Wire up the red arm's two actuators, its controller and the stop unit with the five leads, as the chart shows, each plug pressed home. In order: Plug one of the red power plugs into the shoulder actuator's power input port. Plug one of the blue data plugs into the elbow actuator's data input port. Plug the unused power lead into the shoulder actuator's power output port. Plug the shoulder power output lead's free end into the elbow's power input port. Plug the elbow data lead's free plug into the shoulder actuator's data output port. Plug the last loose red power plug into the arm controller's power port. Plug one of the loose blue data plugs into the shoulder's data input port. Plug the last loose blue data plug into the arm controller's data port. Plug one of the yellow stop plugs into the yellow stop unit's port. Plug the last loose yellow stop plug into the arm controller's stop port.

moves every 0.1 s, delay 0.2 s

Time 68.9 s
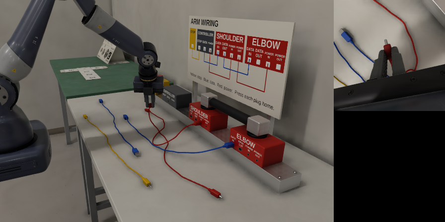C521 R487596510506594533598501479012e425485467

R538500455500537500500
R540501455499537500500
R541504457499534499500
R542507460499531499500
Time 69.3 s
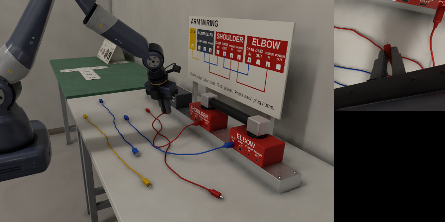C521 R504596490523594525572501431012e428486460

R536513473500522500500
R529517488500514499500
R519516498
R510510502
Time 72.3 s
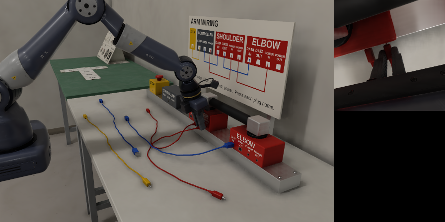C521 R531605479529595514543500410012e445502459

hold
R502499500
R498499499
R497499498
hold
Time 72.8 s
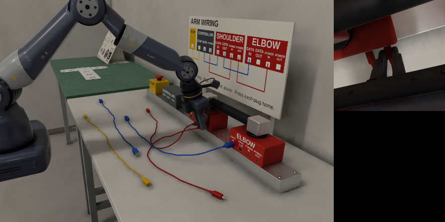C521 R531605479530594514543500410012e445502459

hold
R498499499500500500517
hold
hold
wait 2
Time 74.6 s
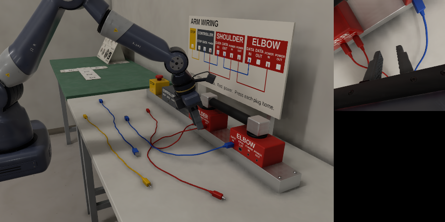C521 R526595453534594504510500401029e436492449

R504507433499533498500
R504510433499532499500
R503514438499528499500
R502518445499523499500
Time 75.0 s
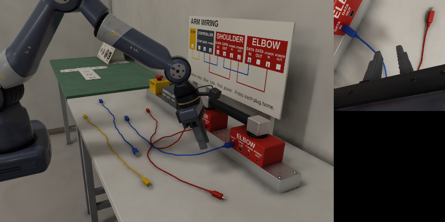C521 R528599420533593485458500409029e439495439

R502521457499518499500
R502519472499512499500
R501514483499506499500
R500507491
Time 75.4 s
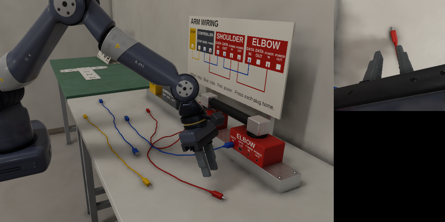C521 R529607405529593477439500421029e445502432

hold
R499500500500500500500
hold
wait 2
R502504499
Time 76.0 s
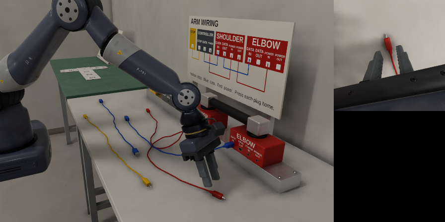C521 R529609402529593476437500422029e446504431

R504510497
R505515496
R505516496
R504512497
R502507498
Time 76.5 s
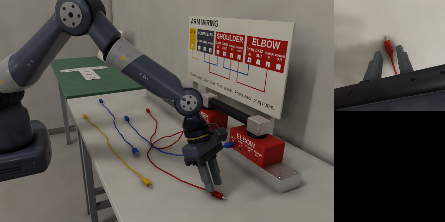C521 R531614401529593477437500422029e449508430

hold
hold
R499499500500500500471
hold
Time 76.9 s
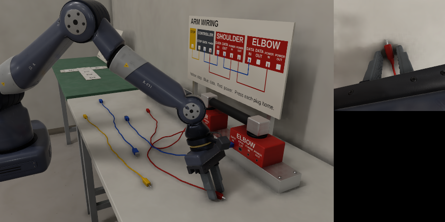C521 R532617400529593476437500422029e450510429

hold
hold
hold
hold
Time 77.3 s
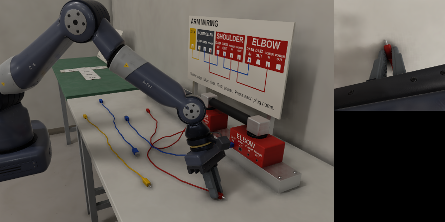C521 R532617400529593476437500422012e450510429

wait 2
R499492500
R499483501500499500500
R500469502500493500500
R500458503500486500500
R500453505500480500500
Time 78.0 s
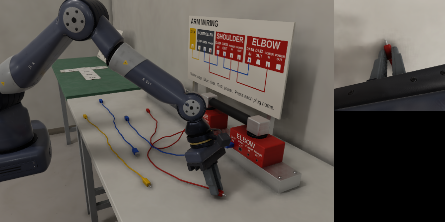C521 R532612401530593477439500421012e447506430

R501453509500476500500
R505458518500472500500
R509465528500469500500
R513480539500467500500
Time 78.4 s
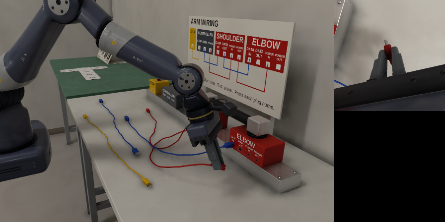C521 R534590405536593489473500404012e439497430

R517498546500466501500
R520518540500468500500
R519534530501471500500
R515538518501479500500
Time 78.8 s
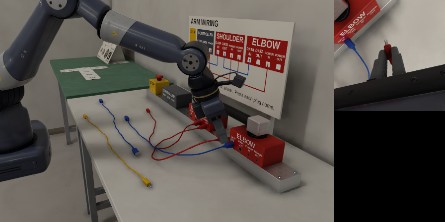C521 R541589423537593507522499402012e443500433

R512533509500488499500
R507522504500494499500
R504513502
R501505501
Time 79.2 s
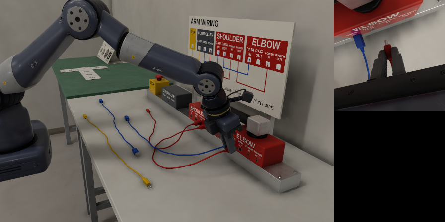C521 R546602428534593516542500409012e452511433

hold
hold
hold
R504500497500500501500
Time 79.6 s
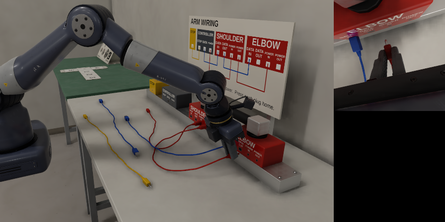C521 R547604428534593516543500410012e452513433

R509500495
R510500495
R508499497
R506499499
R504499501
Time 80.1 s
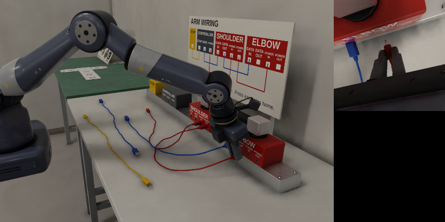C521 R551605427533593516543500410012e455518432

R504499503
R504498503
R504499503
R505499502
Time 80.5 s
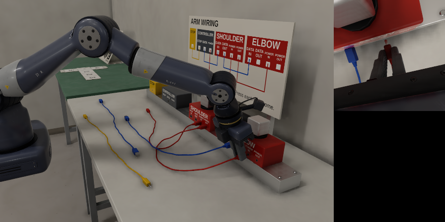C521 R554605427533593516543500410012e456520432

R505499502
R506499503
R508499504
R509499504
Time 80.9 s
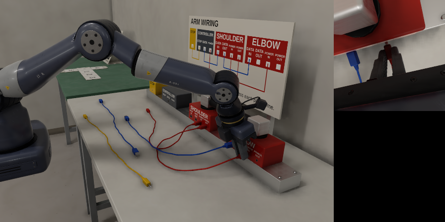C521 R555605428532593516543501410012e457522432

hold
hold
R501499500
R498499499
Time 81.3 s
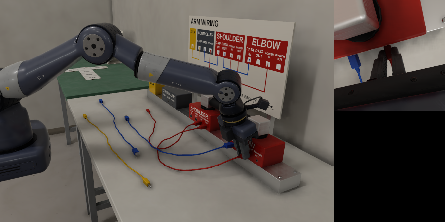C521 R556605429532594516543501410012e458524433

R497499498
hold
hold
R497499499500500501517
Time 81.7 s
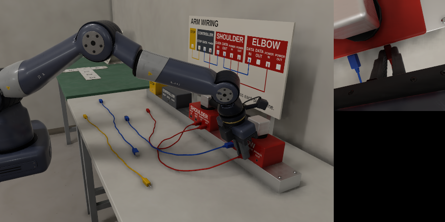C521 R556605429533593516543500410012e457522433

hold
hold
hold
R499498500
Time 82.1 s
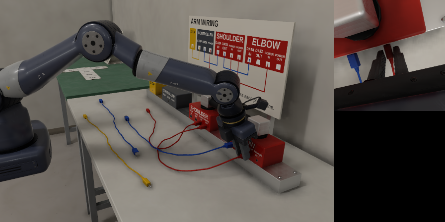C521 R555605428533593516543501410029e457522432

R495492499
R489485498
R476479506500496499500
R464478519500492500500
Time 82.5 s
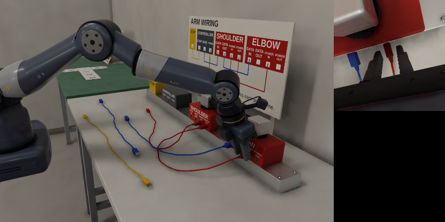C521 R554603428533593516543501410029e455518432

R455482533499487500500
R452491543499483501500
R451497548500481501500
R452499549500480501500
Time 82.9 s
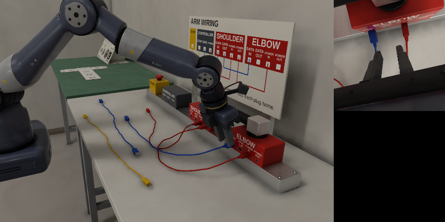C521 R538595438531593520556499417029e444500438

R452500550500478501500
R452501551500476501500
R453502550500475501500
R454502550500475501500
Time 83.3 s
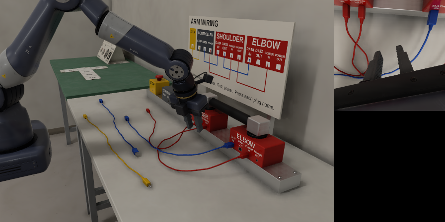C521 R517595460522593528579500439029e434490446

R453502551500475501500
R454503551499475501500
R454503551499476501500
R454504550500477501500
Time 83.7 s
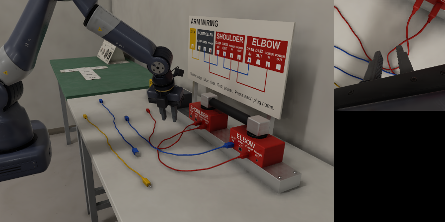C521 R497596482510594533596500472029e427485455

R454505549500478500500
R455507549500479500500
R456509548500480500500
R459512545500483501500
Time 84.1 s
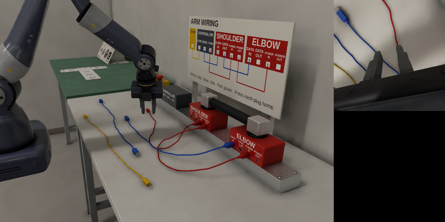C521 R477598504498594533600500506029e421483466

R467516537500487501500
R475519528501490500500
R484516516501494500500
R490511509
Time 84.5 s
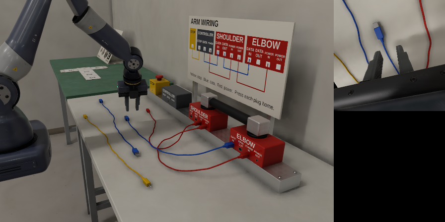C521 R461605522490595531596500529029e420485476

R496504504
R499500501500500500500
hold
hold
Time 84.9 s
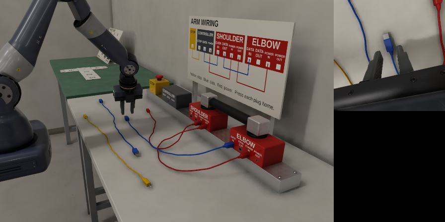C521 R458609526489595531594500533029e421487478

hold
hold
R500500498
hold
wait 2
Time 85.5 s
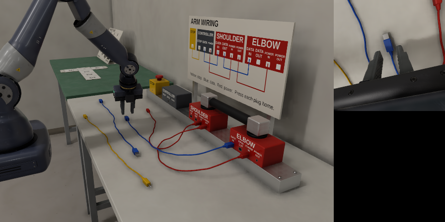C521 R458609526489595531594500533029e421487478

R499505501500499500500
R498511503
R498515504501499500500
R497516504501499500500
R498513503
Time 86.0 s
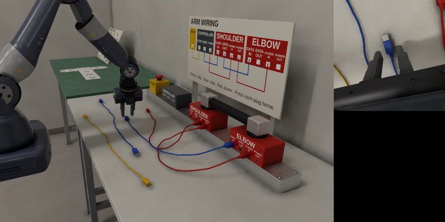C521 R457613527489594531594500534029e423489480

R499507502
hold
R499500500
R499499499500500500471
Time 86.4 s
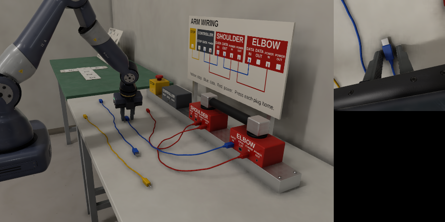C521 R457617529488594531594500534029e425491483

hold
R500499499
hold
hold
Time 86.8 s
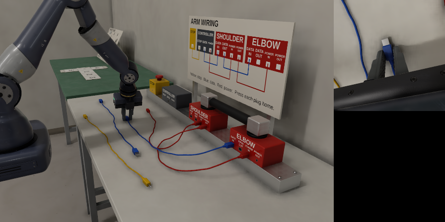C521 R457617529488594531594500534015e425491483

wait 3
R500493498
R502484498500501500500
R504470496500506500500
R506458494500512500500
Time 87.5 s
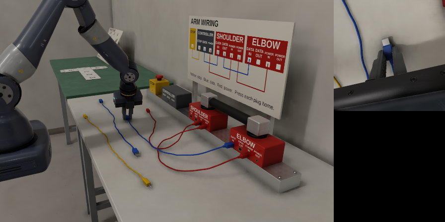C521 R457614528489594531594500534015e423490481

R510450490500518500500
R517450486500523500500
R528459480500527500500
R538470473500529500500
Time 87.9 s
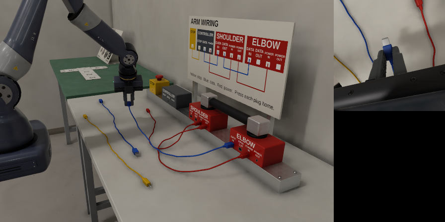C521 R462594525497594533600500508015e413480472

R544482468500531500500
R547490466499533500500
R548497466499533500500
R549500466500533499500
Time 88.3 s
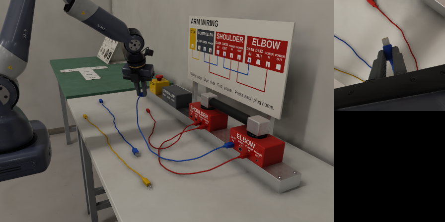C521 R480585511512594531593501462015e413478465

R549505467500531499500
R547511470499529500500
R544522477499527500500
R537531486500523499500
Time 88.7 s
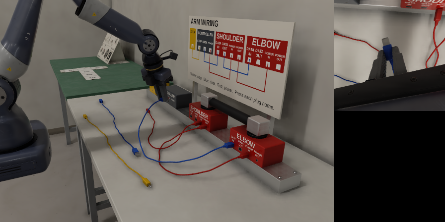C521 R502587497524595522565501424015e422482463

R525534496500516499500
R515532502500509499500
R507523504
R504513502500501500500
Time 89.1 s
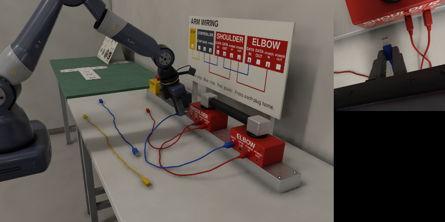C521 R514601494529595515543501410015e434492466

R501506501
hold
hold
hold
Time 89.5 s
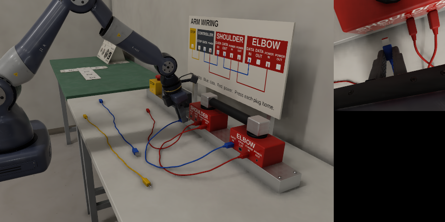C521 R515605495529595514542501409015e436494467

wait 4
R503499497
R507499494
R509500494
R508500496
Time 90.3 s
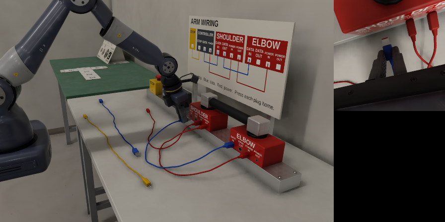C521 R517605494529595514543500410015e437495466

R506499499
R504499501
R504499502
R505499503500500499500
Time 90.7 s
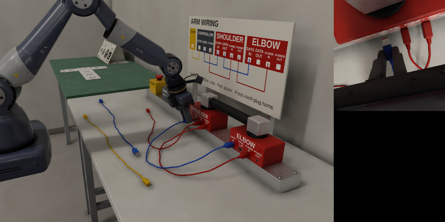C521 R520605493529595514543501409015e439497466

R505499503
R505499502
R506499503
R507499503
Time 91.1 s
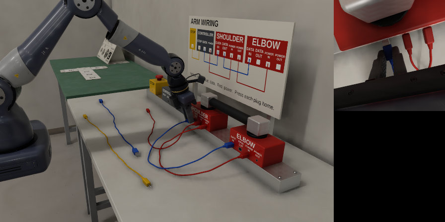C521 R522605494529595514542500409015e440498467

R507499504
R509499504500500499500
hold
hold
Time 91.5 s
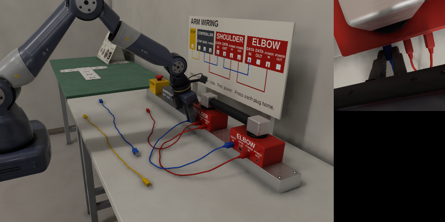C521 R524605495529595513542500409015e441500467

R501499500
R497499499
hold
hold
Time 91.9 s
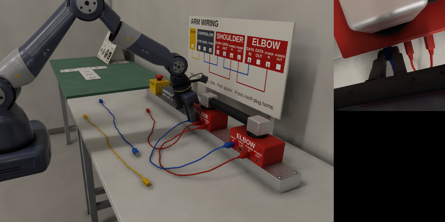C521 R524605495530594514542500409015e441499467

R497498499
hold
R497498499500500500514
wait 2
R499500499
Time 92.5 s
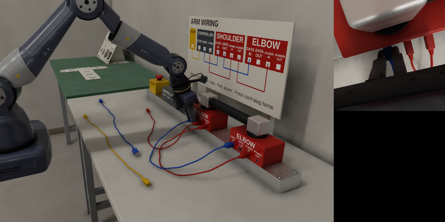C521 R523605495530594513542499409023e440499467

R499499499
R496493497
R490485497500498500500
R479478506501492500500
